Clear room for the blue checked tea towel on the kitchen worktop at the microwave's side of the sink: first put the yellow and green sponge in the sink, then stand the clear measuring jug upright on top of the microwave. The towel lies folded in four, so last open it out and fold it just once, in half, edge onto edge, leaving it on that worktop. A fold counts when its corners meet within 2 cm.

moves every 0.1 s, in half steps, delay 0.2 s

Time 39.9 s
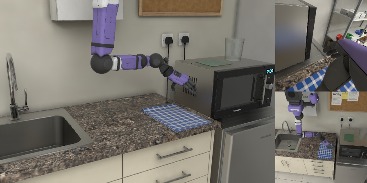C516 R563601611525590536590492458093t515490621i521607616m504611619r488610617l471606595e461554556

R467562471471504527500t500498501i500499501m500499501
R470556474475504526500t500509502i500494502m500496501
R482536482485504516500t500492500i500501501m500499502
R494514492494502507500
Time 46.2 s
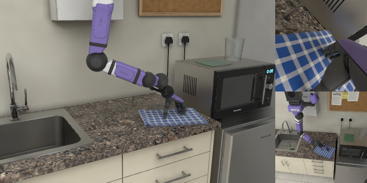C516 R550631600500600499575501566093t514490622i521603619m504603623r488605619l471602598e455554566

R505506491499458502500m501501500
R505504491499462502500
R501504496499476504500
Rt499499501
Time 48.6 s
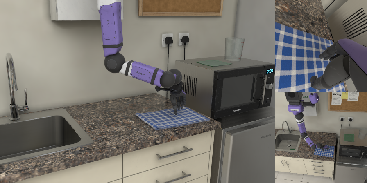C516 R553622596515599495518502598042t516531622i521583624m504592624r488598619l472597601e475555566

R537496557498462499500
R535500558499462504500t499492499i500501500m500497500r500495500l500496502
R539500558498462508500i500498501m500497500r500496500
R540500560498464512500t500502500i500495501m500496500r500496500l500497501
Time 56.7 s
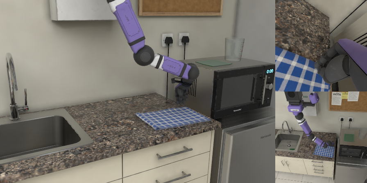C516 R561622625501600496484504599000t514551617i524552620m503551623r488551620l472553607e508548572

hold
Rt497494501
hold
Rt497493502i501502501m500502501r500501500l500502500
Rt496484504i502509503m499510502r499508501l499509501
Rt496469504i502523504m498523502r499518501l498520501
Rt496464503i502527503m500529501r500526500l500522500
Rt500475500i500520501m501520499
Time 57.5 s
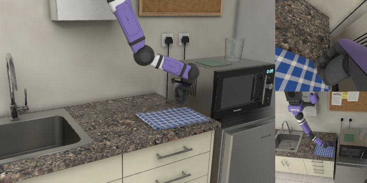C516 R561622625501600496484504599000t512543619i526557622m503556624r487556620l471558608e508548572

Rt502488500i499511500m502510498r501511499l501509499
Ri498504500r500505499l501507499
Rt502500501i497501500
Ri496499500
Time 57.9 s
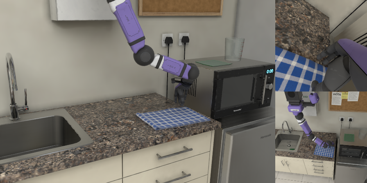C516 R561623625501600496484504599052t511513620i526581624m503580624r488579620l472578607e508548572

Rt502501501
hold
Rt501501500
hold
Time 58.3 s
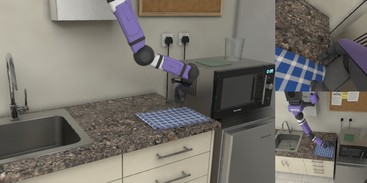C516 R561623625501600496484504599052t513514622i522581624m504581623r487581619l472582606e508548572

hold
Rt501500500i499499499
hold
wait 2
R503502503500496500500t500499500i500501500m500501500r500501500l500501500
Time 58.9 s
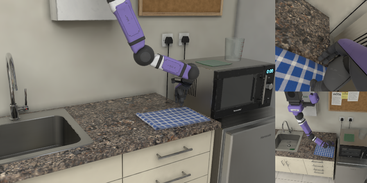C516 R561623625501600496484504599050t515515622i521580623m504581623r487581619l472582606e508548572

R511510512500484500500
R520514523500474500500t500498500i500503500m500502500r500502500l500502499
R525516528498468499500i500502500
R521518527498470499500t500498500i500502500r500502500
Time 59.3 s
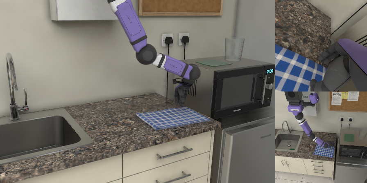C516 R563624627501600496477504597052t515514622i521581623m504581623r487581619l472583606e511546573

R516520522498476499500l500501500
R509522511500486500500
R505524506500494500500
R500524500500498500500
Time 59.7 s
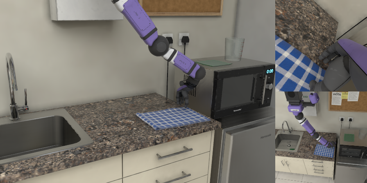C516 R567628632502600495459505591055t515512622i521583623m504582623r487583619l472584606e525537579

R500514500
hold
Rm500501500
hold
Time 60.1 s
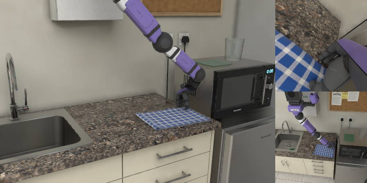C516 R567631632502600496457505590056t515512622i521583623m504582623r487583619l472585606e530533581

Rt500502500i500498500m501500500r500497500l500497501
Rt501511499i500492500m500496500r500493500l500494501
Rt502526495i499484499m500492499
Rt503536489i499478497m500487498r500495500l500495501
Rt502527491i499484497m500489498r500496500l500496501
Rt501512496m500493499r500495500l500495501
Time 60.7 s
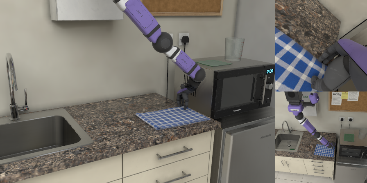C516 R567631632502600496457505590032t516528619i521572623m504578622r487577619l472579607e530534581

Rt500502501i500494499m500494500r500493500l501494500
Rt498493504i500500501m500499501r500497500l500498500
Rt497482507i501509502m500504502r500502500l500502500
Rt497477507i501513502m500508502r500506500l500504500
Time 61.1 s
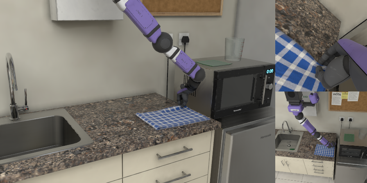C516 R567631632502600496457505590006t518544615i520562621m504568621r487571619l473573608e530534581

Rt498481504i501512501m500507501l500504500
Rt499486502i500506500m500506501
Rt500490501m500504500
Rt500492501m500504500
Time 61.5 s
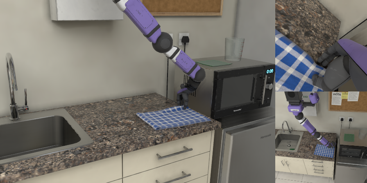C516 R567631632502600496457505590035t515524621i521575623m504574623r487576619l472577607e530534581

Rt500500501m500501500r500496500l500497500
Rt501512498i500496500m500496500r500494500l500495500
Rt502527493i500488499m500491499
Rt504539484i500480496m500488497
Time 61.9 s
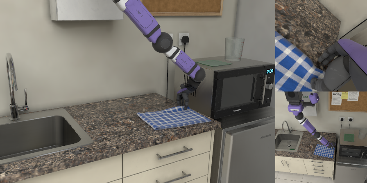C516 R567631632502600495457505590042t515519622i521575623m504576623r487574619l472576607e530534581

Rt500493501i500502500m500501500r501500500
Rt498478506r500503500l500503500
Rt498470508i500512502
Rt499486503i500505501
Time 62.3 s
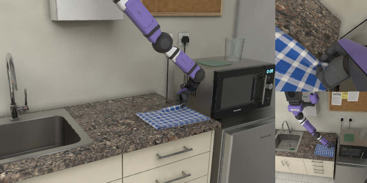C516 R567632632502600495457505590014t517539617i521566622m504569622r488571619l472572607e530534581

Rt499492501i500501500
Rt500495501
Rt500496501i500499500
R498502499t500500501i500499500r500497500l500497500
R498502501t501514497i500494499m500497499r500495500l500495500
R495502503t500506500i500495500m500496501
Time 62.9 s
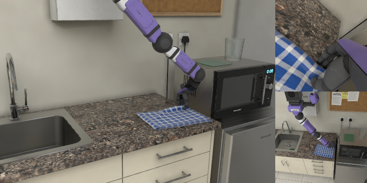C516 R567631632502600495457505590039t515519622i521573623m504573622r487573619l472575607e530534581

R494502505t500505500
R496500505t500502501m500497501r500497500l501497500
R496498505t500504500i500497500m500496500
Rt501509498i500495499m500497499r500495500l500494500
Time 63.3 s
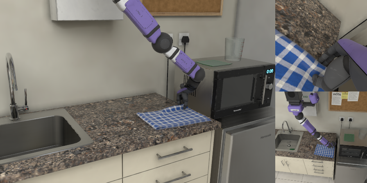C516 R567631633502600495457505590028t515526622i521569623m504570623r487569619l472571607e529534581

R497496503t502524491i500486497m500492497r500495500l500494500
R499494502t505536482i499479494m500488496r500495500
Rt505534480i499479493m500488496
R500498500t504524485i499482493m500491497r500497500l500498500
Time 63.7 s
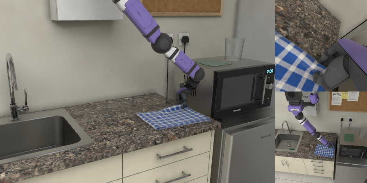C516 R566631633502600495457505590014t516535620i521562622m504565622r487564620l472565607e529535581

Rt504525485i499479493m501491497r500496500l500497500
Rt504526484i500478492m501490497r500496500l500496500
Rt505527483m501489496r500496500l500496500
Rt505528482i504476491m500489496r500496500l500496500
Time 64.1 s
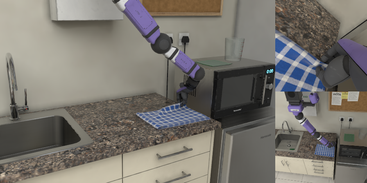C516 R566630634502600495457505590000t516545617i518560622m504560621r487560620l472562607e528535581

hold
Rt506529482
Rt505529481i502475490m501488495r500498500l500498500
Ri501474490
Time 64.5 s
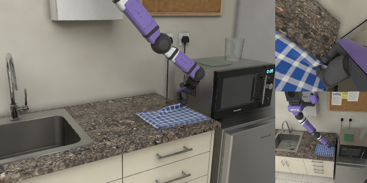C516 R566630634502600495457505590000t516545618i518560622m504558622r487555620l472557607e528535581

Rt505530481m501487495r500498500
Rl500499500
Rt504531480i499474489m501486494r500498500l500499500
Rl500498500
hold
Ri499473489
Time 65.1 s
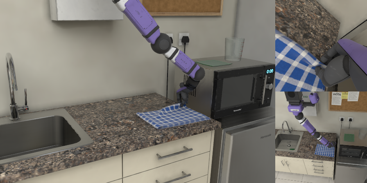C516 R566630634502600495457505590000t518545618i521560622m505558623r487553620l472554607e528535581

R498498499500502500500
R495488490502508501500
R490480478501516502500
R486478471502522501500m499485493r500499499
R487478475503524497500
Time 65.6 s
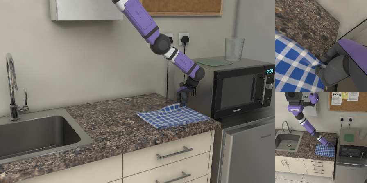C516 R566629633502600496459505591000t519545618i522560622m506559623r487552620l472553607e526537580

R485476475501526498500
R489476476499528502500
R493484483499520504500t503531479
hold
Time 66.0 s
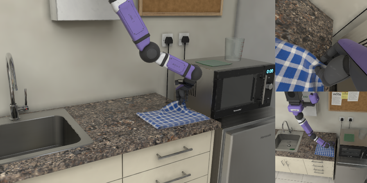C516 R563624628502600497475504597000t518545618i522560622m505558623r487551619l472553607e513545574

hold
hold
hold
R507508511500488500500
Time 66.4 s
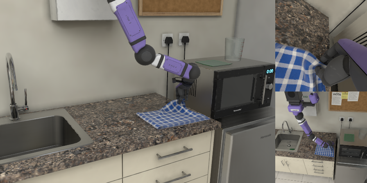C516 R562622625500600496483504599000t518545618i522560622m505559623r487551619l472553607e509547572

R515518521500474500500
R520522529499466498500
R515524525498466499500
R510524522498474499500
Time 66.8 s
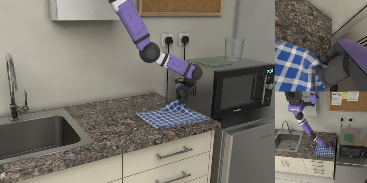C516 R564625628501600496472504596000t518545618i522560622m505559623r487551619l472553607e515544574

R511522518500486500500t503530480
R500516515500494500500t501520488i498481493m499492495r500505501l500504501
R499506510t498498499i499497498m499503498r500511501l500509501
R496502505t497482503i499508500m499511499r500514500l500517501
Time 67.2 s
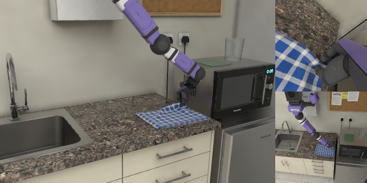C516 R566629633502600495458505590000t519545618i522560622m505558623r487551619l472553607e527536580

Rt497478504i499510500m500512500r500515500
Rt497478504i500511501
Rt499491502i500504501m500503501l501505500
Rt500499500
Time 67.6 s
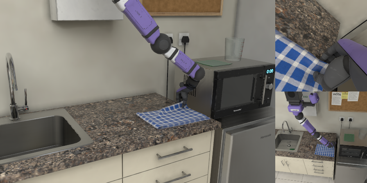C516 R566630634502600495457505590025t516529621i521568622m504569622r487567620l472569608e528535581

hold
R499500502t500503500i500499500m500499500r500498500l500499500
R498500506i500498500m500498500l499500500
R495500511t500504501i500495500m500495500r500496500l500499500
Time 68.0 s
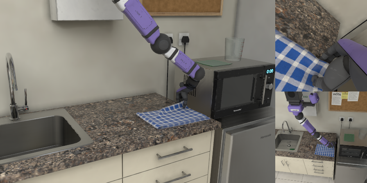C516 R566630634502600495457505590031t515524622i521570623m504570623r487571620l473572608e528535581

R494502513t500506498i500495499m500497499r500494500l500493500
R495502511t502517495i500489498m500494498r500493500l500491500
R495500509t500503500i500497500m500498500r500496500l500497500
R495500509t501513496i500492498m500495499r500496500l500496500
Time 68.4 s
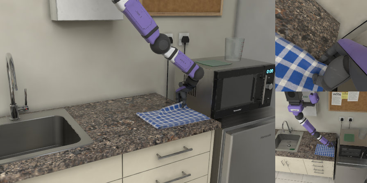C516 R565630636502600495457505590021t515530621i521565623m504566623r487565620l472568608e527535582

R495500509t503523488i499485495m500492497r500497500l500496500
R498498508t505535479i499477492m501488495r500496500l500495500
R498498506t504527483i499481493l500496500
Rt505527483i500480492m501492497r500497500
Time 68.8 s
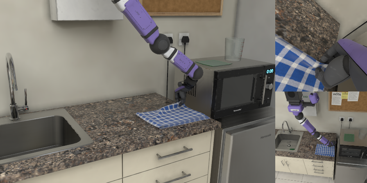C516 R564630637502600495457505590001t516543618i520557621m504560621r487560620l472562608e527536583

Rt505529482i502478491m500491497r500497500l500497500
Ri501477491m500489497r500496500l501497500
Rt504529481l501497500
Rt505530481i499476490m500488496r500497499l500497500
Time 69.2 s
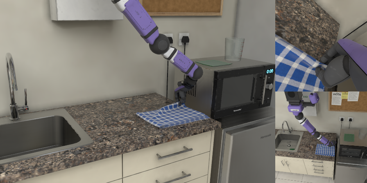C516 R564630638502600495457505590000t517544618i521558622m505559621r487556620l472558608e527536583

Rt505532480i498475490m500487495r500497499l500497499
Ri498475489r500497500l500497499
Rt505532479m502486494
Rt505533479i498474489m502486494r500498500l500499500
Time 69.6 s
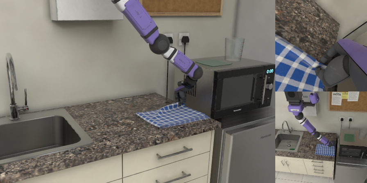C516 R564630638502600495457505590000t517544619i521558622m503558623r487553619l472554607e527536583

hold
Rm500486493l500499500
Rt505533478i498473488m501485493
Rr501499500
R496492493500504500500
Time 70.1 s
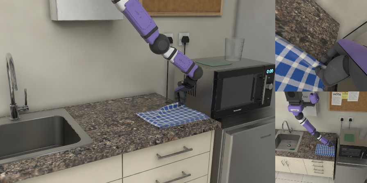C516 R564630638502600495457505590000t517544619i522559622m504558623r487551620l472553607e527536583

R489482482502512501500
R483478472502518499500
R483478472503524497500
R483476472502528499500
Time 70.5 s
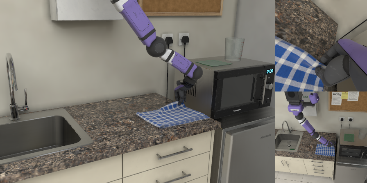C516 R563627636502600496462504592000t517544619i521559622m505558624r488550620l472552606e523539581

R481474471501530502500
R488480478499524504500
hold
R501498498
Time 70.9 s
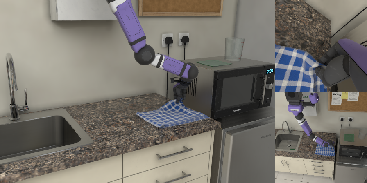C516 R559622630502600497481503598000t517544619i521559622m505558624r488550620l472552606e509547574

hold
hold
R504498495501502498500
R524482470502510488500
R543468440503518476500
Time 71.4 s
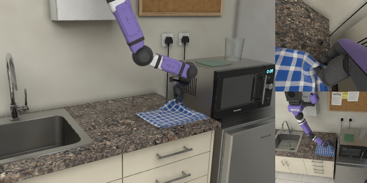C516 R559622629501600496483504599000t517544619i521559622m505558624r488550620l472552606e507548573

R543460413503524470500
R529462404502526471500
R511472395501530477500
R499484391498532485500
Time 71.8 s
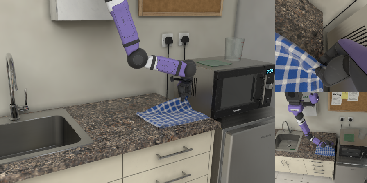C516 R566616619514599497494503600000t517544619i521559622m505558624r488550620l472552606e498551569

R485494389498534491500
R481498398498534493500
R484502435497524495500
R493502475
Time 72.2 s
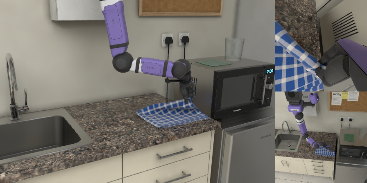C516 R566612596525597493517503599000t516544619i521559622m505558624r488550620l472552606e482555565

hold
hold
hold
hold
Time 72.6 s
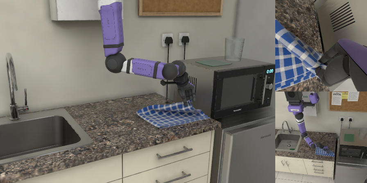C516 R564612588526596489527503596000t516544619i521559622m505558624r488550620l472552606e476555566

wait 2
B495500500
B486500500
B474500500
R498500499 B463501500
B453501500
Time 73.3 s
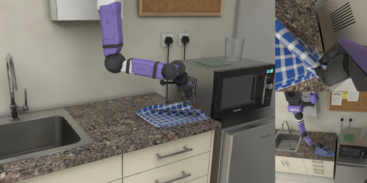C516 R563612587526596489527504596000t516544619i521559622m505558624r488550620l472552606e474555565

B444501500
B438500500
B433501500
B430501500
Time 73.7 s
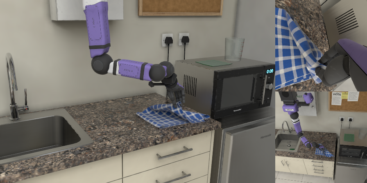C516 R547612578526596489527504596000t516544619i521559622m505558624r488550620l472552606e458555556

B428501500
B429501500
B432501500
B436501500
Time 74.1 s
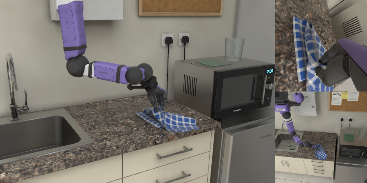C516 R522612564526596489527504596000t516544619i521559622m505558624r488550620l472552606e434555542

B442501500
B449500500
B458500500
B468501500
